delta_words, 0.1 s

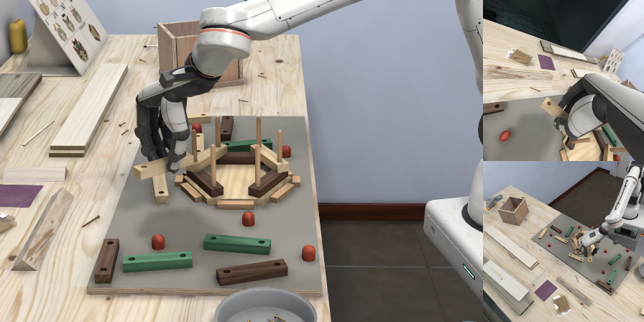R -145 607 1341, -2 100 0, -71 -1 70, 21, tips 22 45 176, 30 89 178, 6 87 178, -18 84 172, -39 86 155. Base. Camera 736, 0 42 91, 100 1 0

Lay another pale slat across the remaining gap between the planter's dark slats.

R right 24 up 21 away 9 cw 9 tipright 1 close 15t500512496i500494498m500496499r500500500l500501500 B500500500
